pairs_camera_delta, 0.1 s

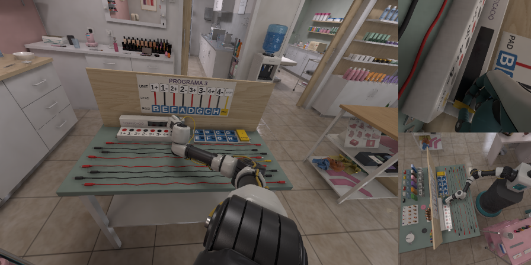R -104 -40 860, 36 -11 93, -89 -35 30, 0, tips 18 36 106, 19 56 108, 6 45 62, -10 43 56, -22 41 51. Base. Head -62 34. Camera 574, 11 -79 -61

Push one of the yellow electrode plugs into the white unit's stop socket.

position x=+0 y=+3 z=+1 rotation rx=+0.0 ry=+0.0 rz=+0.1 thumb thumb_x=+2 thumb_y=+15 thumb_z=-9 index index_x=+3 index_y=-15 index_z=-10 middle middle_x=+0 middle_y=+0 middle_z=+0 ring ring_x=+0 ring_y=+0 ring_z=+0 little little_x=+0 little_y=+0 little_z=+0 | base forward=+0 left=+0 turn_left=+0.0
